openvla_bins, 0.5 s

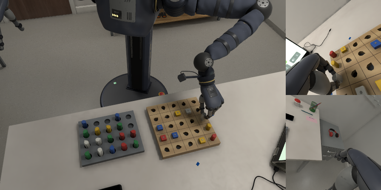R -477 -210 757, -1 63 78, -30 74 -60, 96, tips 15 -12 123, 21 106 124, 4 106 125, -13 107 122, -28 104 102. L 256 79 872, 0 65 76, -39 -70 60, 4, tips 15 -34 124, 16 -61 125, 7 -45 63, -10 -43 56, -22 -42 51. Camera 1526, 1 -63 -78

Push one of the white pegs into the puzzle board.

128 128 128 128 128 128 255 128 128 128 128 128 128 128 128 128 128 128 128 128 128 128 128 131 132 128 128 128 0 127 133 130 127 123 130 128 128 128 128 128 128 128 128 128
